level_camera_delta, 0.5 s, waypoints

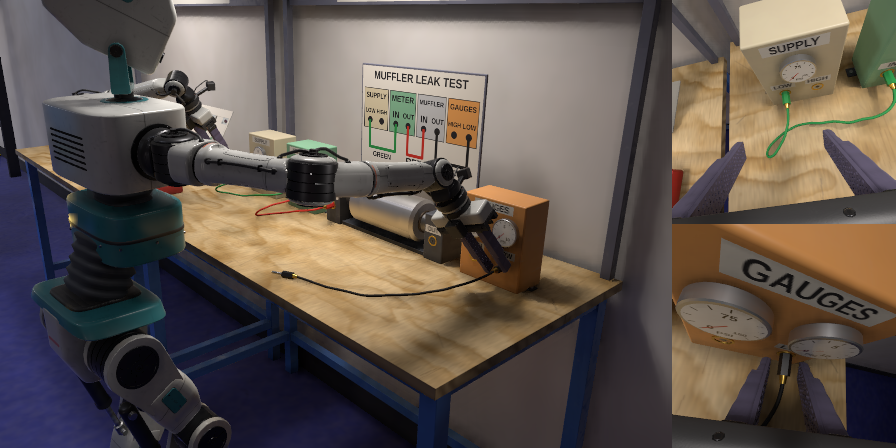R 348 521 1207, 58 81 10, 60 -34 -72, 36. L -370 418 1884, 35 84 41, 65 10 -76, 100. Base. Camera 585, 0 33 94, 100 0 0

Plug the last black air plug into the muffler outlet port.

R419456489497461508500 L500500500
